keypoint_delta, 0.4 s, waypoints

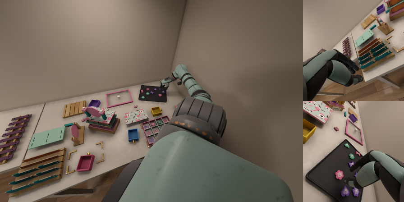R 128 555 629, -1 100 -1, -99 -1 12, 10, tips 13 24 104, 13 55 106, 6 37 62. L -467 442 -77, 0 100 0, 59 0 -80, 14, tips 13 -26 105, 17 -52 106, 3 -52 106. Base. Head -59 46. Camera 637, 4 75 66, 100 -5 0

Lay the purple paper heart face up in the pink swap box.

R511522541505500495499500509t500500500i500500500m500500500 L499500500504500496498500503t500500500i500499500 B500500500 E500500
